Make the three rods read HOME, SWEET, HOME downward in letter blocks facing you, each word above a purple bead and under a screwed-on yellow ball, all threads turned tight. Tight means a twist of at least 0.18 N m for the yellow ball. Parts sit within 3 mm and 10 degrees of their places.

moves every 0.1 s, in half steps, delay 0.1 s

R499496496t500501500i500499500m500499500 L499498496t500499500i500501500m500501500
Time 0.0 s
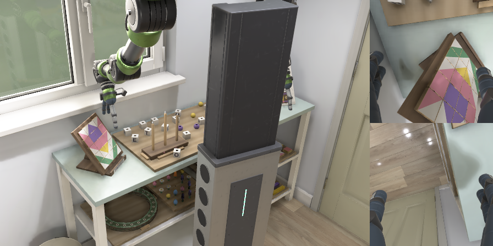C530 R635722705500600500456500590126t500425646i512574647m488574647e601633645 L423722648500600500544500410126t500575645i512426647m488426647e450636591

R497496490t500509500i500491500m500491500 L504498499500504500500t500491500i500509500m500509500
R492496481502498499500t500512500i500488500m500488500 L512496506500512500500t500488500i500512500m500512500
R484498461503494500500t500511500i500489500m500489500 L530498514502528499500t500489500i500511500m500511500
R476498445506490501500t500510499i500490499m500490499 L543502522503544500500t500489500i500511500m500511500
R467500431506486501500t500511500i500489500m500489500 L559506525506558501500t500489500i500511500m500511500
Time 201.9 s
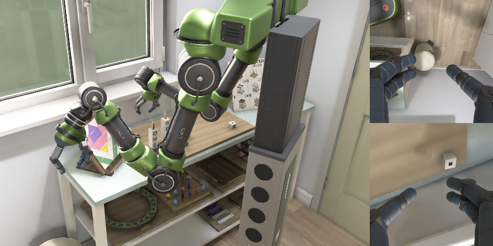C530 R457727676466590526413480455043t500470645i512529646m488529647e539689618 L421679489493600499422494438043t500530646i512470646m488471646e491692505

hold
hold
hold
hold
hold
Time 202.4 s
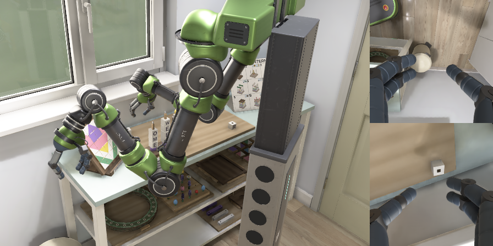C530 R454727673465590524414480453043t500470645i512529646m488529647e535689613 L421678486493600498423494437043t500530646i512470646m488471646e491692499

hold
hold
hold
hold
hold
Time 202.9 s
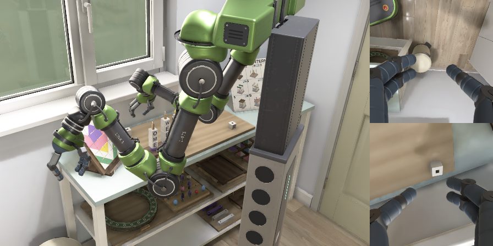C530 R453727672465590525414480453043t500470645i512529646m488529647e535689613 L421678485493600499423494436043t500530646i512470646m488471646e491692499

hold
hold
R496504501
R489510506
R476526515
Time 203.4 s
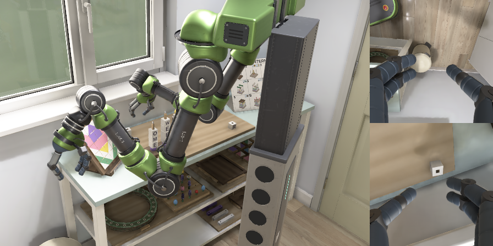C530 R453727672465590525414480453043t500470645i512529646m488529647e534689613 L421678485493600499423494436043t500530646i512470646m488471646e491692499

R462542520
R449560526
R443574528
R446576528
R455572524
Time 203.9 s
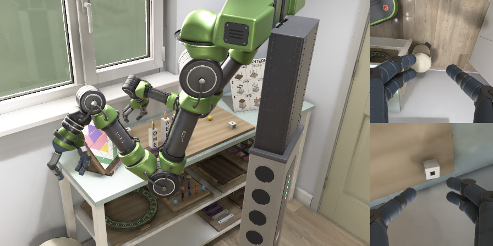C530 R443739677465591525414480453043t500470645i512529646m488529647e527685617 L421678485493600499423494436043t500530646i512470646m488471646e491692499

R470556517498498501500
R484540508
R495522504
hold
hold
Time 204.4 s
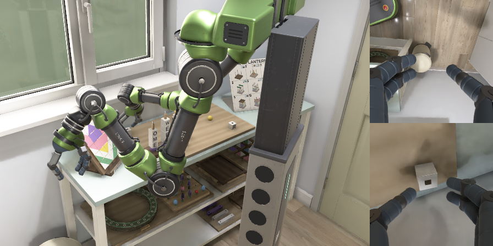C530 R437749680465591524415479452043t500470645i512529646m488529647e519679621 L421678485493600499423494436043t500530646i512470646m488471646e491692499

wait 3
R502498499
hold
hold
R500508500
R500516500
R502526499
R503528500
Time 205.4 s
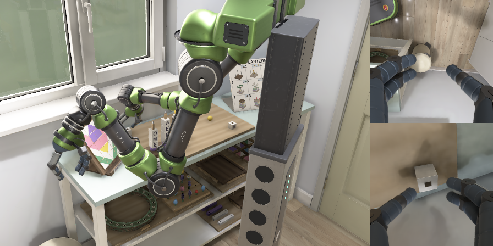C530 R437751680465591524415479452043t500470645i512529646m488529647e518679621 L421678485493600499423494436043t500530646i512470646m488471646e491692499

R503528500
R503524500
R503516500
R503510500
R503506500
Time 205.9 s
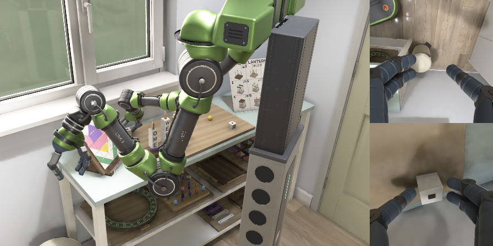C530 R437757680465591524415479452043t500470645i512529646m488529647e517677622 L421678485493600499423494436043t500530646i512470646m488471646e491692499

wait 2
R502498499
hold
Rt500503500i500497500m500496500
R503500500502500499500t500504500i500496500m500495500
hold
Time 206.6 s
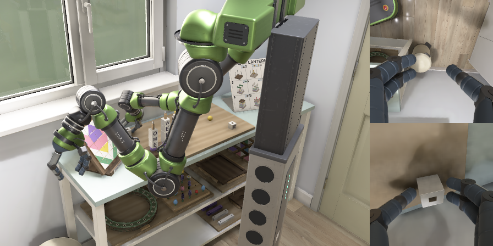C530 R437757680465591524415479452040t500471645i512528646m488528647e516677622 L421678485493600499423494436043t500530646i512470646m488471646e491692499

R503502500t500504500i500496500m500495500
Rt500504500i500496500m500496500
Rt500504500i500496500
R502496499t500504499m500496499
R502494499t500516495i500489497m500487496
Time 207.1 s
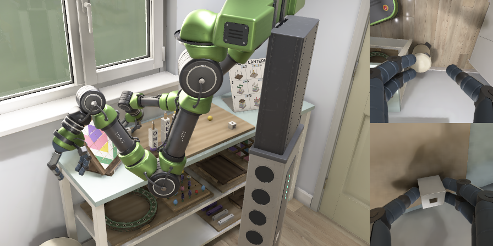C530 R437758680466591524414480452030t500476645i512523646m488523647e516677622 L421678485493600499423494436043t500530646i512470646m488471646e491692499

R502490499t500526489i500481493m500478492
R504480499i500481493m500479492
R506466495499494498500t500523491
R514440486499482496500t500520492i500483495m500481494
R522416477500468490500t500519493i500484495m500482494
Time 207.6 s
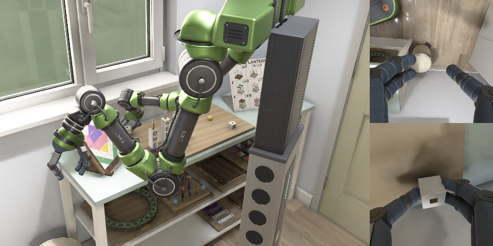C530 R438754679466591523415481451026t500478644i512522646m488521646e517678622 L421678485493600499423494436043t500530646i512470646m488471646e491692499

R535400464499450486500t500518493i500485495m500483494
R542394453499434483500t500517494i500486496m500483495
R548392445496424483500m500484495
R551392443497418484500t500516494i500487496
R555396440496414488500m500485495
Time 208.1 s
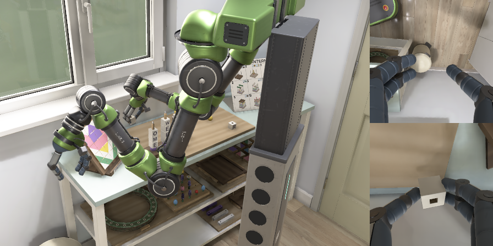C530 R445733670469595508441488420026t500478644i512522646m488521646e529686616 L421678485493600499423494436043t500530646i512470646m488471646e491692499

R559404436494412492500t500515495
R564418427492408496500i500488496
R569430420490404500500
R573444412488400504500
R575454411488400510500t500514495m500486495
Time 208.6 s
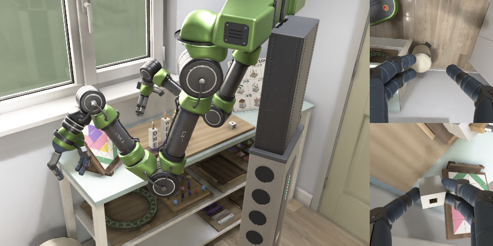C530 R458714655475596484504485401026t500478645i512522646m488521646e542691610 L421678485493600499423494436043t500530646i512470646m488471646e491692499

R570468418487408513500
R561482430487422516500m500486496
R545496448490444513500t500515495
R529504466492466509500
R513506484497484505500
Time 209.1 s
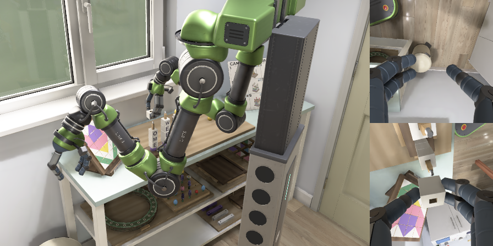C530 R472709639482592464559481422026t500478645i512521646m488521646e556695605 L421678485493600499423494436043t500530646i512470646m488471646e491692499

R506504495497494503500
hold
hold
hold
R504504499500496500500
R504508499500492500500
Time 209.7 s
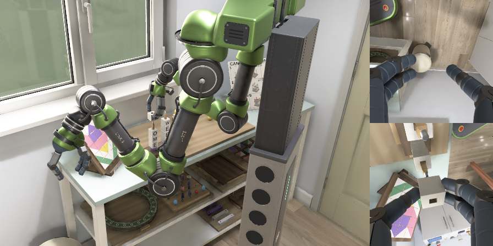C530 R473710637483591462563480425026t500478645i512521646m488521646e558695603 L421678485493600499423494436043t500530646i512470646m488471646e491692499

R506516501500492500500
R504518502
R503522500
R503522500
R502520499
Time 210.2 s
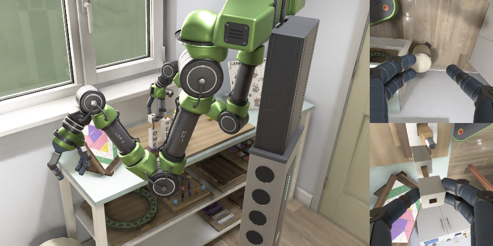C530 R473714637484591461566480427026t500478645i512521646m488521646e559695603 L421678485493600499423494436043t500530646i512470646m488471646e491692499

R503518500
R502516499
R503518500
R502522499
R503528497
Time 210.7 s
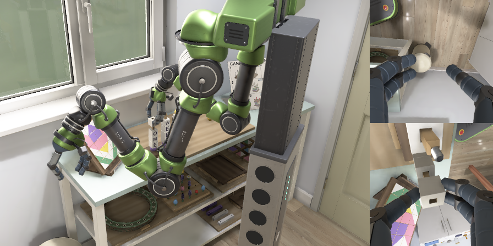C530 R473718638484591461566480427026t500478645i512521646m488521646e560695602 L421678485493600499423494436043t500530646i512470646m488471646e491692499

R503526497
R502522499
R502514499
R502510499
hold
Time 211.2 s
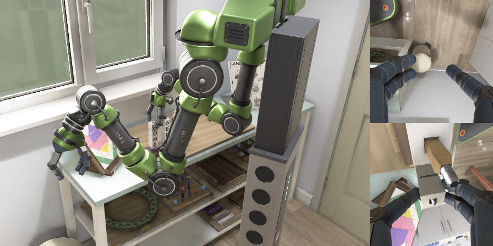C530 R473723638484591461566480427026t500478645i512521646m488521646e562695601 L421678485493600499423494436043t500530646i512470646m488471646e491692499

hold
hold
R502500499500498500500t500511497i500492498m500489497
R502500499500496500500t500504499i500497499m500496499
R502498499t500499500i500501500m500501500
R502496499t500498500i500502500m500502500
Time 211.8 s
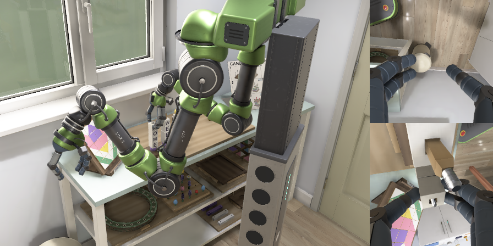C530 R473723638484591461567481428027t500477645i512521646m488521647e562695601 L421678485493600499423494436043t500530646i512470646m488471646e491692499

R502486499t500497500i500503500m500503500
R502474499500502500500t500496500i500504500m500504500
R503450500t500494500i500505500m500506500
R503430500t500496500i500505500
R503428500
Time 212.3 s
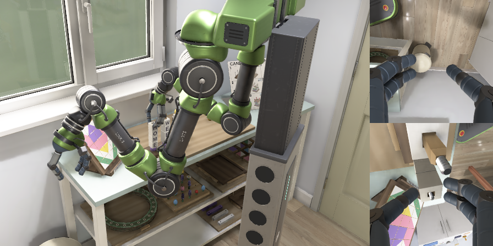C530 R473719637485591461566480428037t500472645i512526646m488526647e561695602 L421678485493600499423494436043t500530646i512470646m488471646e491692499

R502438499
R502462499
hold
R501496502
hold
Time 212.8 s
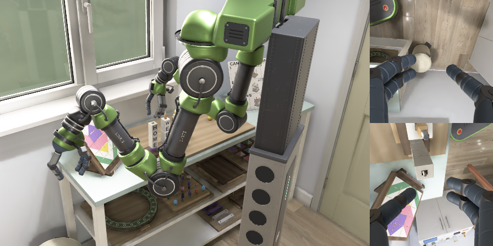C530 R473708637484591461566481428042t500470645i512529646m488529647e557695604 L421678485493600499423494436043t500530646i512470646m488471646e491692499

hold
hold
hold
R502492499e500492500 L503492500e500492500
R502480499e500480500 L503480500e500480500
R502462499e500464500 L502462499e500464500
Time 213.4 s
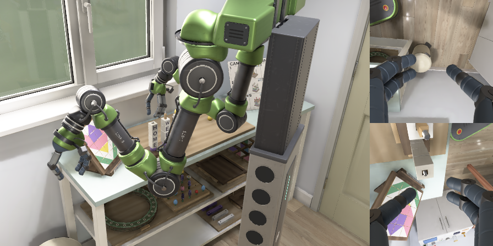C530 R473708638485591461566480428043t500470645i512529646m488529647e557695604 L421678485493600499423494436043t500530646i512470646m488471646e491692499

R503448500e498452501 L502448499e494452499
R503436500e495446504 L502434499e487444500
R503434500e495446504 L503434500e487444500
R503440500e497448503 L503438500e493446501
R502446499e498448501 L503446500e497448500
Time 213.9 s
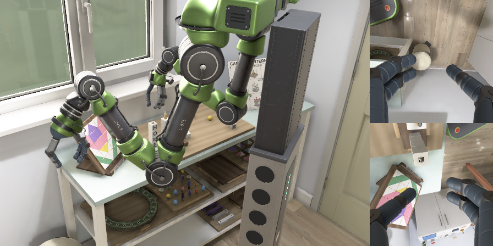C530 R473696638484591461566480428043t500470645i512529646m488529647e556685605 L421666485493600499423494436043t500530646i512470646m488471646e489682499

R502448499e500448500 L503448500e500448500
R502448499e500448500 L503448500e500448500
R503450500e500448500 L503450500e503448500
R503450500e500448500 L502450499e503448500
R503448500e500448500 L502448499e500448500
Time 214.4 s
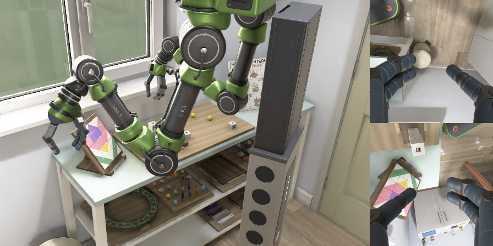C530 R473685637485591461566480428043t500470645i512529646m488529647e556674605 L421655485493600499423494436043t500530646i512470646m488471646e489671499

R503446500e500448500 L503446497e500448500
R503450500e502448499 L504448499e503448500
R503460500e505448496 L503458500e513450500
R503476497e505464496 L503474500e511466501
hold
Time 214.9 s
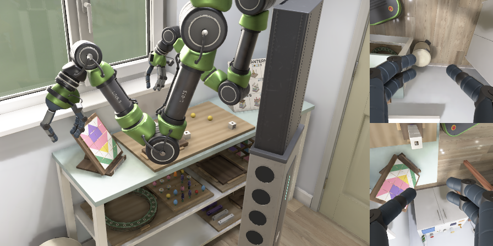C530 R473675638484591461566480428043t500470645i512529646m488529647e557663605 L421644485493600499423494436043t500530646i512470646m488471646e490660499

hold
R501496502
hold
hold
hold
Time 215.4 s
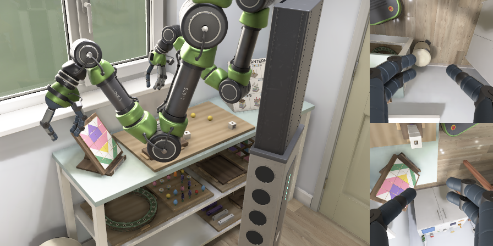C530 R473674638485591461566480428043t500470645i512529646m488529647e557660604 L421644485493600499423494436043t500530646i512470646m488471646e491658499

B498497499
B493490497
B486480495
B478470492
B471460490
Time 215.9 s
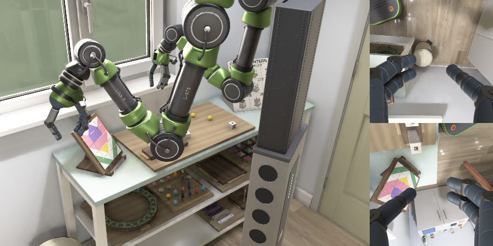C530 R478674640485591461566480427043t500470645i512529646m488529647e562660606 L425645488494600499422495437043t500530646i512470646m488471646e495658502

B466453488
B463448487
B461446485
B460445485
B461446486
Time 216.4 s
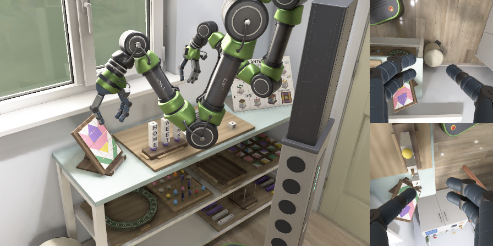C530 R513674659482591462562480424043t500470645i512529646m488529647e591660619 L453644509493600499420494441043t500530646i512470646m488471646e520658517

B463449487
B467455488
B472462489
B478470492
B485480495
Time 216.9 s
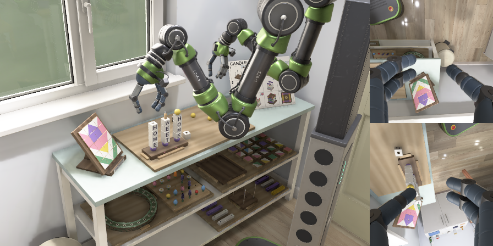C530 R545674674480591462559480422043t500470645i512529646m488529647e622660631 L478643527493600499417493444043t500530646i512470646m488471646e546658532

B493491498
hold
R492500493
hold
hold
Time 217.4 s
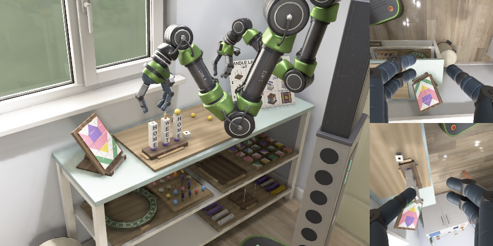C530 R548674675481591463558480421043t500470645i512529646m488529647e629660633 L480644528493600500417494445043t500530646i512470646m488471646e552658535

hold
hold
hold
hold
hold
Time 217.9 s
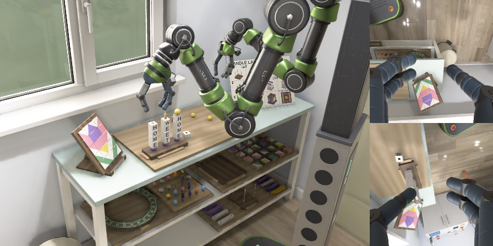C530 R549674675480591463558480421043t500470645i512529646m488529647e629660633 L482644529493600499417494445043t500530646i512470646m488471646e552658535

hold
hold
hold
R495504497503498500500t500501500m500499499
R484510493506494501500t500506499i500495500m500494499
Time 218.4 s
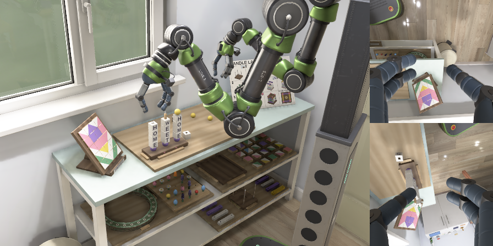C530 R549674675481591463558480421043t500470645i512529646m488529647e629660633 L481644529493600500417494445043t500530646i512470646m488471646e552658535

R460524486512486498500t500502500i500498500m500497500
R440538480516478497500t500508498i500493499m500493499
R420556472520472496500t500498501i500501501m500502501
R411566469522468495500
R407572468523468494500i500503501
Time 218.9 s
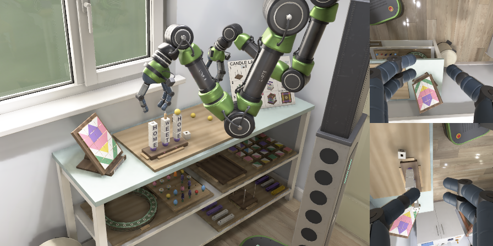C530 R537682671487594470568487428034t500474644i512525646m488525646e626660634 L481644529493600499417494445043t500530646i512470646m488471646e552658535

R407572468523466494500
R407572468523466494500m500501500
R407572468522466492500
R407574468521466491500
R408574469519466492500
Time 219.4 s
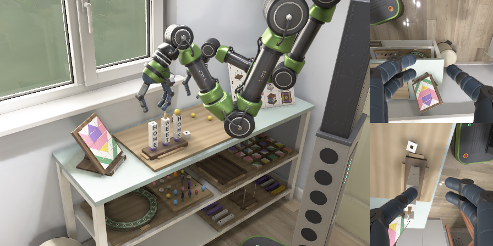C530 R517698665499599484584492446039t500471645i512528647m488528647e614658635 L481644529493600499417494445043t500530646i512470646m488471646e552658535

R415574471516468492500
R429570476514472491500
R449558482511480494500
R471542490506488498500
R489524496
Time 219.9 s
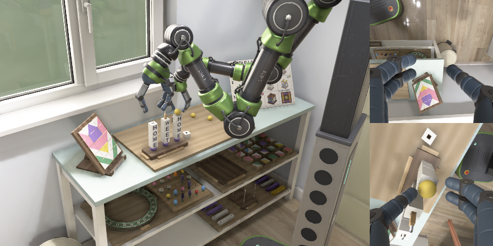C530 R501713659508600496593491464039t500471645i512528647m488528647e598652635 L481644529493600500417494445043t500530646i512470646m488471646e552658535

hold
hold
hold
hold
hold
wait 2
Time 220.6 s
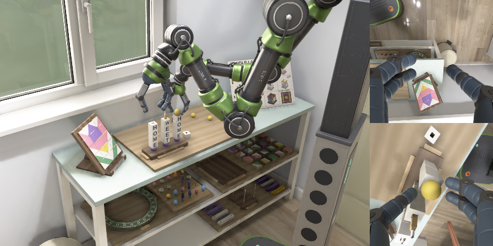C530 R500715659508600497593492465039t500471645i512528647m488528647e596651635 L481644529493600500417494445043t500530646i512470646m488471646e552658535

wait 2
Rt500508500i500494500m500494500
R503498500502502499500t500511500
R501498502502504499500t500505500
R501498502500512500500t500505500i500494500m500494500
R504500502500548500500t500501500i500499500m500499500
R507500502500590500500t500510497i500494498m500493498
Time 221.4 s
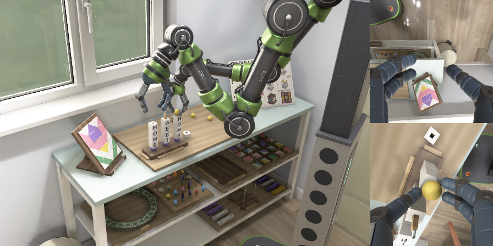C530 R500715659508600497592491463026t500479646i512522647m488522647e596651635 L481644529493600500417494445043t500530646i512470646m488471646e552658535

R507500502500624500500t500519492i500487495m500487495
R505500503500640500500t500524488i500483493m500483493
R505498503503644500500t500516493i500487496m500487496
R504498502503646500500t500516493i500486495m500487495
R506498501503644500500t500518492i500484494m500485494
